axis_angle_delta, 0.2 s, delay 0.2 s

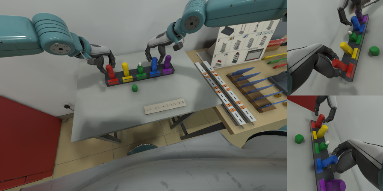R 553 -167 96, -1 -1 -100, 73 69 -1, 33, tips 15 23 125, 24 71 125, 6 71 125. L 550 62 95, -1 0 -100, -81 58 1, 34, tips 15 -22 124, 24 -71 126, 6 -72 126. Base. Camera 185 -16 423, 48 -12 -87, -25 -97 0

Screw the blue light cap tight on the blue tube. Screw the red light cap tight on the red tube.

right position: 0.1 0.0 -0.1; rotation: 0.00 0.00 1.00 37.1; gripper: 3.3; thumb: 0.0 0.0 0.0; index: 0.0 -0.1 0.0; middle: 0.0 0.0 0.0
left position: 0.2 -0.1 0.1; rotation: -0.01 -0.01 1.00 38.3; gripper: 3.4; thumb: 0.0 0.0 0.0; index: 0.0 0.1 0.0; middle: 0.0 0.0 0.0
base: 0.0 0.0 0.0
